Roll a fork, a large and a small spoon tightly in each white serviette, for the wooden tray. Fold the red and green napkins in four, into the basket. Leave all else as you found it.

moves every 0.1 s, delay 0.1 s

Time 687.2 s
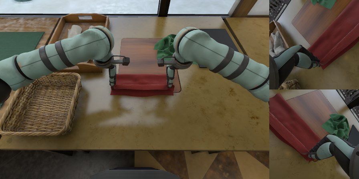C558 R540611325500590457500543590000t511530605i515540604m505540606e604574285 L484611325500590456501456410000t513466605i519459605m505461606e416567290 E500543

R500507497506500500500 L500508497506500500500
R500505497507500500500e501513493 L500505497507500500500
R500504497507500500500e501513493 L499504497508500500500
R500504497508500500500 L499504497508500500500
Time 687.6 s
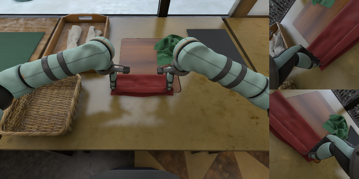C558 R540615325500594465500535594000t511530605i515540604m505540606e605579282 L483615325500594465501465406000t513466605i519459605m505461606e415572288 E500543

R500503497508500499500 L500504497507500500500
R500503497507500499500 L500503497507500500500
R500502498504500500500
hold
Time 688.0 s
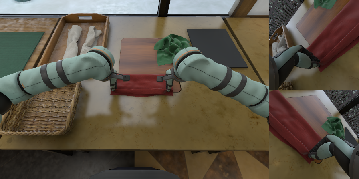C558 R541617325500597476500524597000t511530605i515540604m505540606e606581279 L483617324500597475501475403000t513466605i519459605m505461606e413574286 E500543

L500500500501500500500
hold
hold
hold
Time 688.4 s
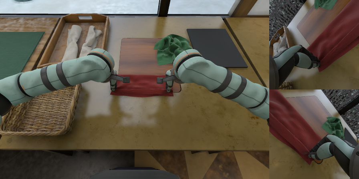C558 R540617325500597476500524597000t511530605i515540604m505540606e607581279 L483617325500597476501476403000t513466605i519459605m505461606e413574286 E500543

R500498499502500500500 L500498498502500500500
R500498498504500500500t502514495i502494497m499498498 L500498498504500500500t501487496i498505498m499502498
R500498498505500500500t502503498i502503500m499507499 L500498498504500500500t500499498i498495500m499492499
R500498498505500500500t501494499i502511501m499510499 L500499498504500500500t500510499i499488500m499486500
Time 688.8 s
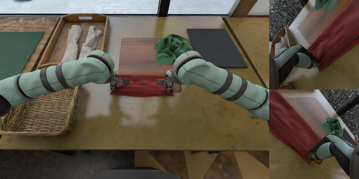C558 R540617325500598481500519598000t512529605i516539604m504541605e607582278 L484617324500598480501480402000t512466605i519457606m504459605e413575285 E500543

R500499498505500500500t501492499i501518502m500515501 L499499498505500500500t500513499i500484501m500484500
R500499498504500500500i501518500m500512501 L500499498505500500500t501513499i499487499m500488500
Ri501510499 L500498498t500506500i499494500m500494500
R500498499501500500500 Li499499499m500498500
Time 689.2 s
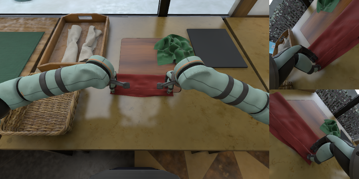C558 R541617324500599486500514599022t513522604i518557605m504556606e608583277 L483617324500599486501486401023t513478604i518442605m504443605e412576284 E500543

Li500501500
Ri500499500
hold
R499498499 L500498499
R499494499501500500500 L500494499501500500500
R500490498502500500500t500501500 L500490499502500500500
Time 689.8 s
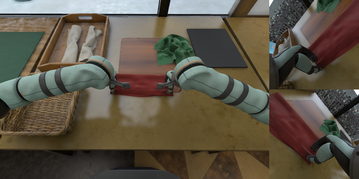C558 R540616324500599486500514599023t513521604i518556605m504557606e608583277 L483617324500599486501486401023t512478604i518443605m504443605e412575285 E500543

R500487498502500500500 L500488499502500500500
R500487499502500500500 L500487499502501500500
R504486500503500500500 L503486500503505500500
R507485500503500500500 L506485502503509499500
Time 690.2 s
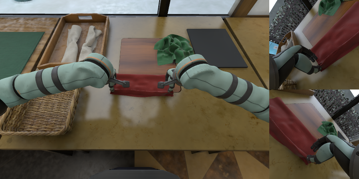C558 R541612324500599490500510599022t513522604i518556605m504557606e609580277 L484612324500599489499489401023t512478604i518443605m504443605e412573285 E500543

R509484500502500500500 L507484503502511499500
R509484500502500500500 L507484503502511500500
R509484500502500500500 L506484503502511500500
R509485500502500499500 L506484503502512499500
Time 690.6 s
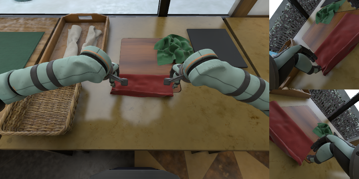C558 R545605325499600493500507600022t513522604i518556605m504557606e613576277 L487605326499600493483493402023t512478604i518443605m504443605e412571286 E500543

R509485500502500499500 L507485503502512499500
R508485500502500500500 L507486503502510499500
R505490500 L504490501502506500500
R502496499501500500500
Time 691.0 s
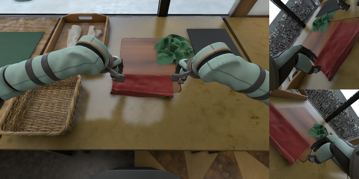C558 R548600326500600496500504600022t513522604i518556605m504557606e616573276 L490600328499600496468496405023t512478604i518443605m504443605e412569287 E500543

R500498499
hold
hold
hold
R505497500t500498500i500502500m500502499 L506499500500508499500t500504500i500496500m500496500
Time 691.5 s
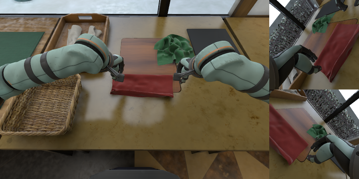C558 R549599326500600497500503600022t513522604i518556605m504557606e616573276 L490599328498600496467496406023t512478604i518443605m504443605e412569287 E500543

R510495502 L511500501500516499500
R512495502501500500500m500501500 L513501501501518499500
R512495502 L514501501501518499500
R512495502501500500500 L514501500501519499500
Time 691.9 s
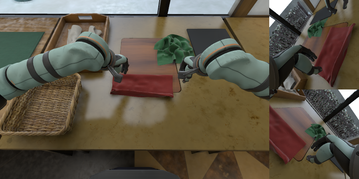C558 R553598327500600498500502600025t513521604i518558605m503559605e619571273 L494600329499600497447497415030t512482604i518440605m504439605e413571287 E500543

R512495502501500500500e505501492 L513500501501518499500
R512495502501500500500 L513500501501518499500
R512495502 L513501500501518499500
R512496502501500500500 L513501501501518499500
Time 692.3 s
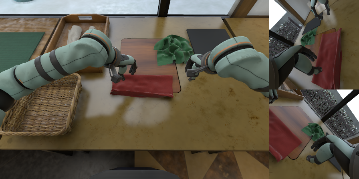C558 R558597328500600499499501600025t513520604i518558605m503558605e622571270 L500602330499600499425498433030t512482604i518439605m504439605e417573288 E500543

R512495503 L513501501501518498500
R510495503 L510503500501517498500
R509494502 L508506500500515499500
R508495502 L507507500500514500500
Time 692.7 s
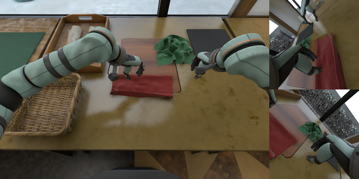C558 R563596330499600500499500600025t513520604i518558605m503558605e625569267 L506603330501600500411501455030t512482604i518439605m504439605e420575289 E500543

R508495502 L507508499501515499500
R509495502 L506508499501515499500
R508495502 L506507500500514499500
R508495502 L507507500500514499500
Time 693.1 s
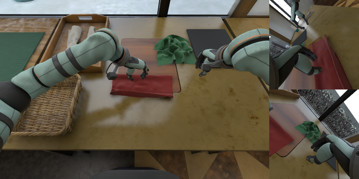C558 R567594331500600500500500600025t513520604i518558605m503558605e627568265 L509608331502600500403501476030t512482604i518439605m504439605e425577290 E500543

R509495503 L507507499500515499500
R509495503 L506507499501515500500
R508495502 L506507500501513500500
R505495500 L504507500500508499500
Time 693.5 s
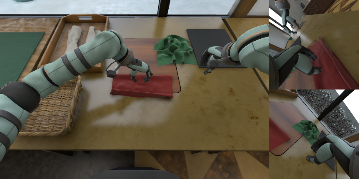C558 R571593333500600499500501600025t513520604i518558605m503558605e628566264 L512612331502600500400502498030t512482604i518439605m504439605e430578291 E500543

R502496499 L501507499
R501496499 L499507499
L499506499
R501496499 L500506499
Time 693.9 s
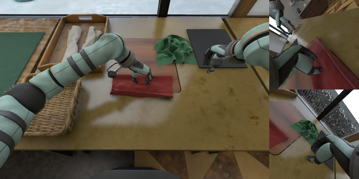C558 R573592333500600500499500600025t513520604i518558605m503558605e629566263 L513615331503600499400503503030t512482604i518439605m504439605e432580290 E500543

L500506499
R500497499 L499503498
hold
hold
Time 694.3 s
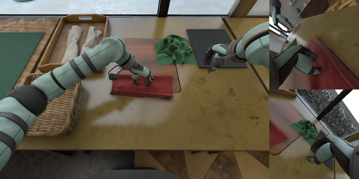C558 R573591333500600499499500600025t513520604i518558605m503558605e629565263 L513618331503600499400503503030t512482604i518439605m504439605e432581290 E500543

hold
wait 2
L499500500
L499501499
L499501499
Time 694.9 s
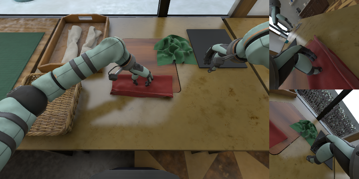C558 R573591333500600500499500600025t513520604i518558605m503558605e629565263 L513618331503600499400503503030t512482604i518439605m504439605e432582289 E500543

L499501499
hold
hold
Lt501495500i500505500m500505500
hold
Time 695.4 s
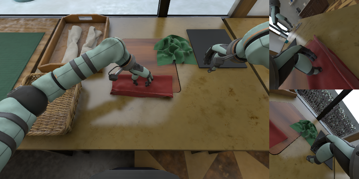C558 R573591333500600500499500600025t513520604i518558605m503558605e629565263 L513618331503600499400503503029t512482604i518440605m504440605e432582290 E500543

L500501499500500500500i500505500m500505500
Lt500496500i500505500m500505500
Lt500496500i500505500m500505500
Lt500496500i500505500m500505500
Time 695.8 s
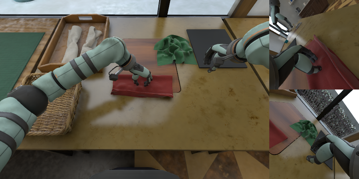C558 R573591333500600500499500600025t513520604i518558605m503558605e629565263 L513618331502600499400502503019t512478604i518447605m504447605e432582290 E500543

Lt500496500i500505500m500505500
L499502499t500495500i500505500m500505500
Lt500495500i500506500m500505500
L499501499t500495500i500506500m500505500
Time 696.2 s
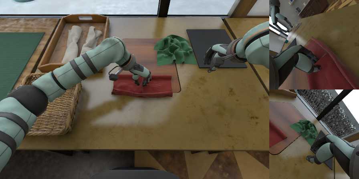C558 R573591334500600500499500600025t513520604i518558605m503558605e629565264 L513618332502600499400502503010t512475605i518453606m504452606e432582290 E500543

Lt500494500i500506500m500506500
Lt500494500i500507499m500506500
Lt500498500i500507498m500506500
Lt501496499i500503499m500502499
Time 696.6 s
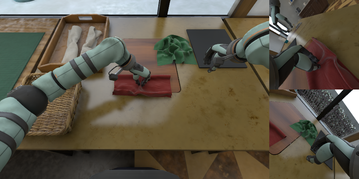C558 R573591334500600500499500600025t513520604i518558605m503558605e629565263 L513618332503600499400503503001t512472605i518459605m504458606e432582290 E500543

Lt501490497i499505498m500503498
Lt502485495i499508496m500504497
Lt502482494i499509496m500505497
hold
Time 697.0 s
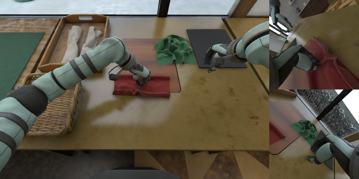C558 R573591334500600500499500600025t513520604i518558605m503558605e629565263 L513618332503600499400503503000t512472605i519461604m503459605e432582290 E500543

hold
hold
hold
hold
hold
L499502499
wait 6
L500495499
L500489499500500501500
L499485499
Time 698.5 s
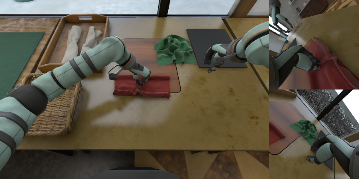C558 R573591333500600499499501600025t513520604i518558605m503558605e629565263 L513616331502600499400502503000t512471605i519461604m503459605e432580290 E500543

L499484498501500501500m501505498
L499483498
L499484498500500501500
L499482499
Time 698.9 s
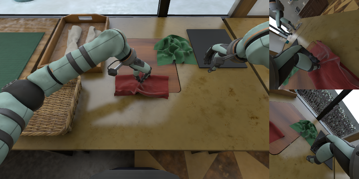C558 R573591333500600500499500600025t513520604i518558605m503558605e629565263 L513610331500600500400500503000t512471605i519461604m503459605e431576292 E500543

L499480499
L499480498
L499480498
L498480499
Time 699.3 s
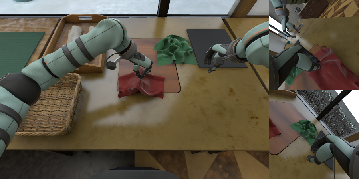C558 R573591333500600500499500600025t513520604i518558605m503558605e629565263 L513602331500600500400500503000t512471605i519461604m503459605e430572294 E500543

L498480499
L498480498
L499479498
L499480499
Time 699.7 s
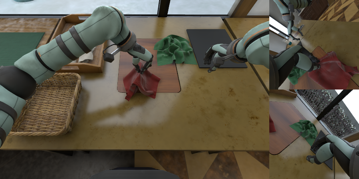C558 R573591333500600500499500600025t513520604i518558605m503558605e629565263 L512593331500600500400500503000t512471605i519461604m503459605e430567295 E500543

L498480499
L498480498
L498481498
L499488499
